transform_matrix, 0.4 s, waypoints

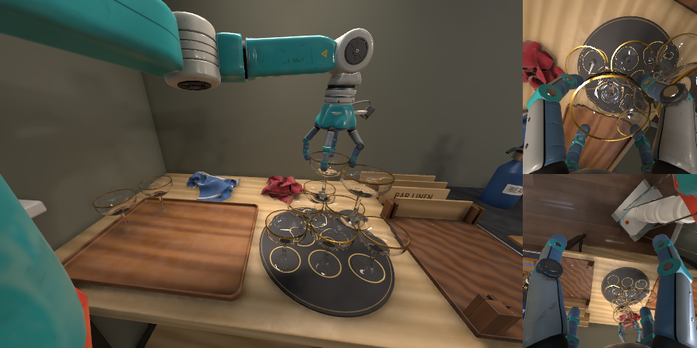R 318 -162 439, 0 0 -100, 0 100 0, 126, tips 0 -73 123, 72 0 123, 0 72 123, -72 0 123. L 554 208 233, 0 0 -100, 23 -97 0, 88, tips 0 52 123, 51 0 123, 0 -49 123, -50 0 123. Head 42 25. Camera 145 62 380, 67 61 -42, 67 -74 0
right matrix: -1.000 0.001 0.002 0.318 0.001 1.000 -0.003 -0.162 -0.002 -0.003 -1.000 0.439; gripper: 0.126; thumb: 0.000 -0.073 0.123; index: 0.072 0.000 0.123; middle: 0.000 0.072 0.123; ring: -0.072 0.000 0.123
left matrix: 0.973 0.233 0.005 0.554 0.233 -0.973 0.003 0.208 0.005 -0.002 -1.000 0.233; gripper: 0.088; thumb: 0.000 0.052 0.123; index: 0.051 0.000 0.123; middle: 0.000 -0.049 0.123; ring: -0.050 0.000 0.123
head: 0.732 0.436

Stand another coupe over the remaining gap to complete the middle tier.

left matrix: 0.973 0.233 0.005 0.555 0.233 -0.973 0.003 0.208 0.005 -0.002 -1.000 0.233; gripper: 0.098; thumb: 0.000 0.056 0.123; index: 0.055 0.000 0.123; middle: 0.000 -0.056 0.123; ring: -0.056 0.000 0.123
